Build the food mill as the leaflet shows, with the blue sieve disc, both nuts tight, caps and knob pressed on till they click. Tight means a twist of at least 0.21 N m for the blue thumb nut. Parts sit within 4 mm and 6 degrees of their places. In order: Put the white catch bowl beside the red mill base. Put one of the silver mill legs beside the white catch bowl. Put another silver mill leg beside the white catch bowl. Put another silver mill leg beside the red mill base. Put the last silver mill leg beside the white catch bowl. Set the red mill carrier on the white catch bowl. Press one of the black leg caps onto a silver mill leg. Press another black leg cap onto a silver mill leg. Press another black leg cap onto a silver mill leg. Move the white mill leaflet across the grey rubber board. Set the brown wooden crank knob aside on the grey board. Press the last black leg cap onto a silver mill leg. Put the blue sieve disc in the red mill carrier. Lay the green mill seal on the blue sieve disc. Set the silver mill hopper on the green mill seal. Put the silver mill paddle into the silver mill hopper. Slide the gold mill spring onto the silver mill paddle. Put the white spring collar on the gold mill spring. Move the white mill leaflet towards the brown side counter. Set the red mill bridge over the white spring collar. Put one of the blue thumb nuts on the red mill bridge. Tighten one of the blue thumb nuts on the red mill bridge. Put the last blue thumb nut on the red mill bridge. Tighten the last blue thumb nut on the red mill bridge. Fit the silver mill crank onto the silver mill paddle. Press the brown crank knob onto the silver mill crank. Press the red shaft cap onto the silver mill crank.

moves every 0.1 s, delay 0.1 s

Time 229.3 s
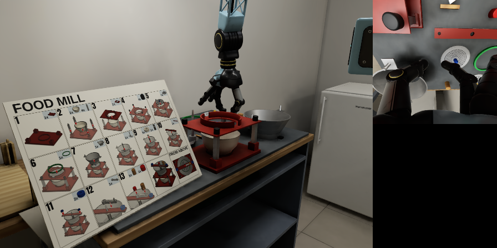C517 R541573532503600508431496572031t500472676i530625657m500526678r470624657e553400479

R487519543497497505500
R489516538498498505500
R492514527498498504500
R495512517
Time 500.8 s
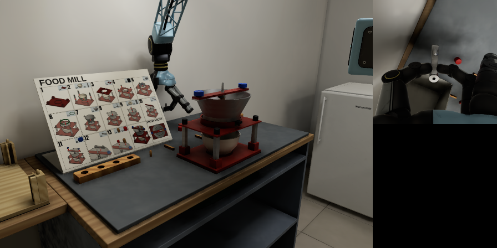C517 R475573546503600499596497474008t500482657i530616664m500514659r470625656e516437461

R507458493500502500500
R513455488500503499500
R521456481500504499500
R527462474499506499500
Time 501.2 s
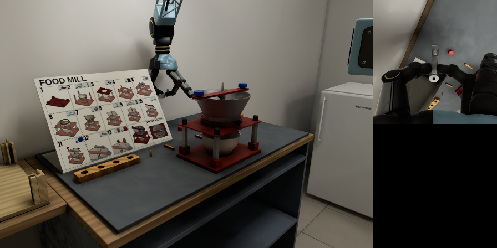C517 R478558544503600500596497471008t500482657i530616664m500514659r470625656e517425457

R533470469499508500500
R536477465499508500500
R538481464499508499500
R538483464499509498500
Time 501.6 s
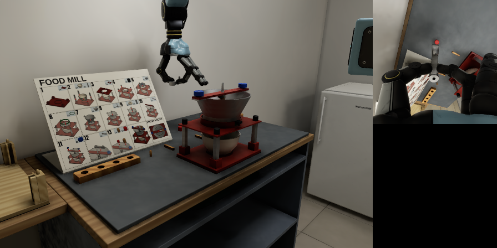C517 R492544531502600499592498461008t500482657i530616664m500514659r470625656e523404446

R538484464499509499500
R538484463499509499500
R539483464500509499500
R539483464500509499500
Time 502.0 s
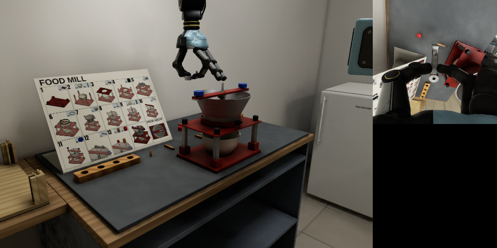C517 R511536514502600499585498448008t500482657i530616664m500514659r470625656e532385433

R538484463499509499500
R538484464499508499500
R539485464499508499500
R538487463499509499500
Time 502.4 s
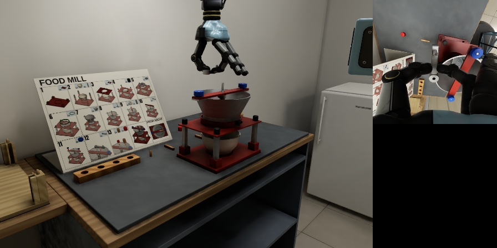C517 R528529498501600499578498438008t500482657i530616664m500514659r470625656e543372423

R536493466499509498500
R531500471499507498500
R520509481499504499500
R510514491500502499500
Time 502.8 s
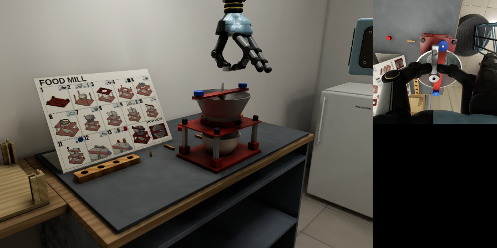C517 R542527485502600498571497429008t500482657i530616664m500514659r470625656e550365418

R504511497500501499500
R501505499
hold
hold
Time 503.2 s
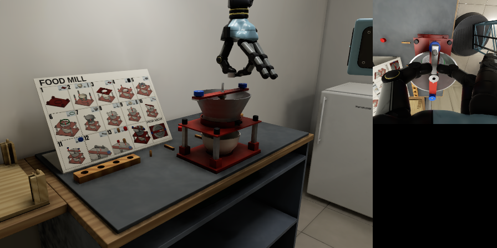C517 R544531483503600498569497428008t500482657i530616664m500514659r470625656e548367419

hold
hold
hold
R499500499
R497500497
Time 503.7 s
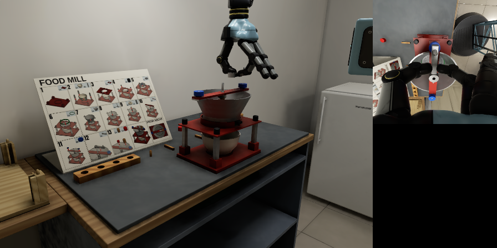C517 R544531484503600498570497428008t500482657i530616664m500514659r470625656e548367419

R496501496
R496501496
R496501497
R496500497500499500500
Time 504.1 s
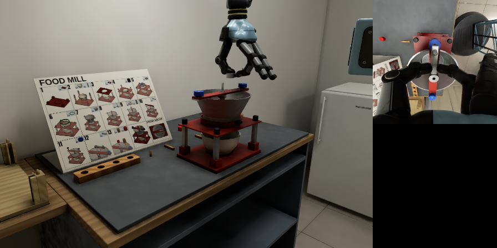C517 R542531482503600498570497428008t500482657i530616664m500514659r470625656e547367418

R496500496
R496500496
R496501496
R496501496
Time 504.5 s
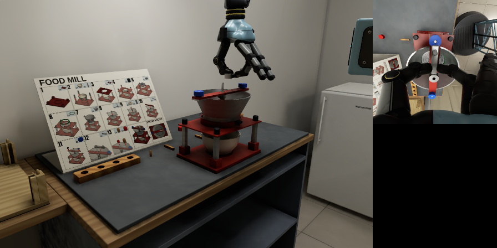C517 R540531480503600498570497429008t500482657i530616664m500514659r470625656e547367416

R496500496
R496500496501499499500
R496501496
R495501496
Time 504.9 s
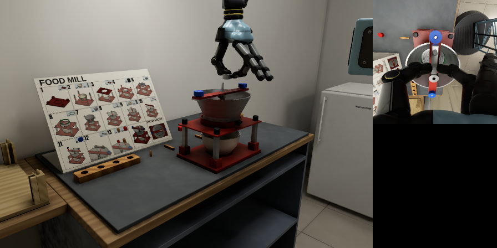C517 R539532478504600499571497429008t500482657i530616664m500514659r470625656e546367414

R495500497
R496500497
R496501496
R496501496500499500500
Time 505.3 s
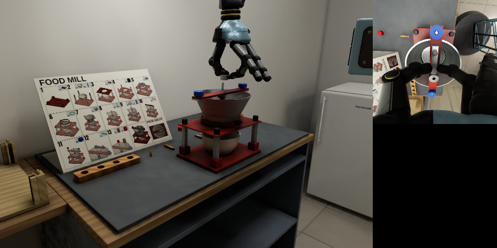C517 R537532477504600499571497429008t500482657i530616664m500514659r470625656e545368413

R497501497
R499502499
R500504500
R500505500
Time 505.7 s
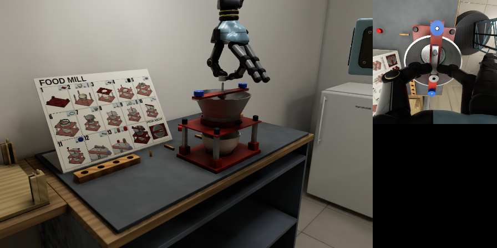C517 R536533476504600499571497430008t500482657i530616664m500514659r470625656e544368413

R500505500
R500505500
R500506500
R500506500
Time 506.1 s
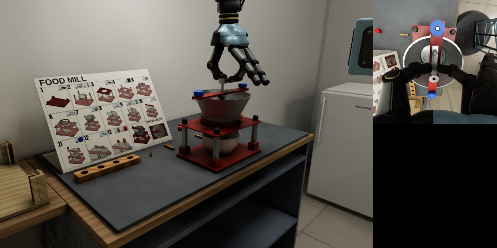C517 R536535476504600499571497430008t500482657i530616664m500514659r470625656e543370414

R500506500
R500505500
R500505500
R500506500
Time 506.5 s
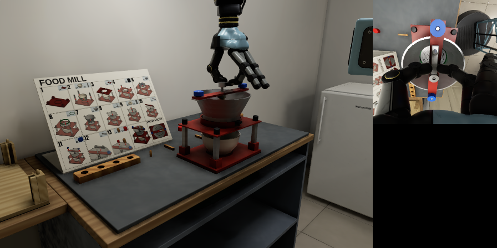C517 R536538476504600499571497430008t500482657i530616664m500514659r470625656e542371416

R500506500
R500505500
R500505499
R500505499
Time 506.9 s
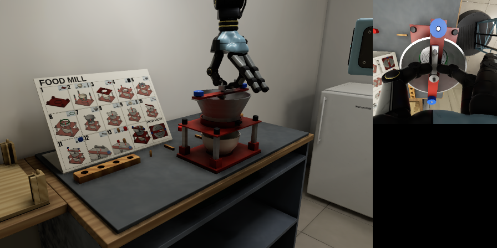C517 R536540476504600499571497430008t500482657i530616664m500514659r470625656e540372418

R500504500
R500499500
hold
hold
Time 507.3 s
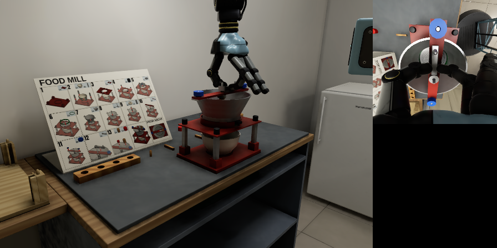C517 R536541476504600499571497430008t500482657i530616664m500514659r470625656e540372418

hold
hold
hold
Rt500505498i500502498m500491496r500500501
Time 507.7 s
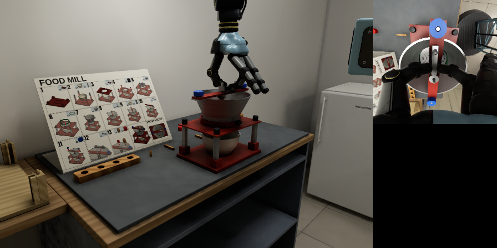C517 R536541476504600499571497430008t500482657i530616664m500514659r470625656e540372418

Rt500501499i500501499m500497499
Rt500499500i500501500m500500499r500499500
Rm500501500r500499500
Rt500499500i500502499
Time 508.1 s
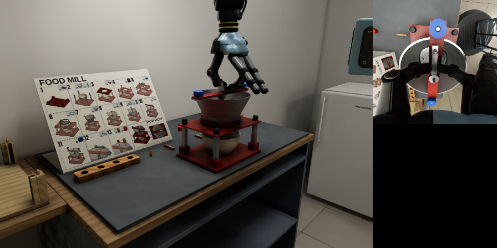C517 R536541476504600499571497430011t500481657i530615665m500515659r470624657e540372418

Ri500501500m500501500r500501499
Rt500497500m500503500
Rt500492500i500503498m500508500
Ri500505496m500508500
